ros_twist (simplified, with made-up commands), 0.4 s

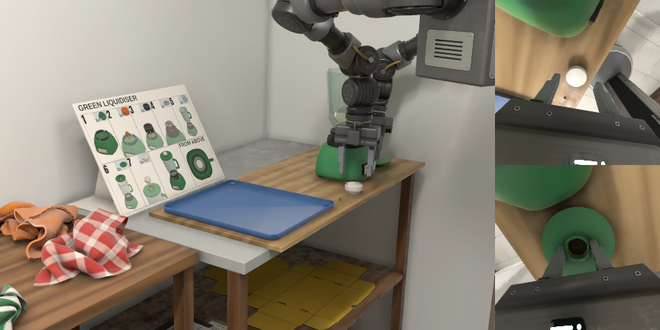R 635 -156 46, -5 17 -98, 97 26 0, 46. L 427 68 76, 0 0 -100, -81 -58 0, 64. Camera -840 1143 534, 83 -49 -26, -50 -86 1

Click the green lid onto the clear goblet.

right_twist: {linear: {x: 0.086, y: -0.007, z: 0.184}, angular: {x: -0.08, y: -0.10, z: 0.04}}
right_gripper: {position: 0.033}
left_twist: {linear: {x: 0.000, y: 0.000, z: 0.000}, angular: {x: 0.00, y: 0.00, z: 0.00}}
left_gripper: {position: 0.064}
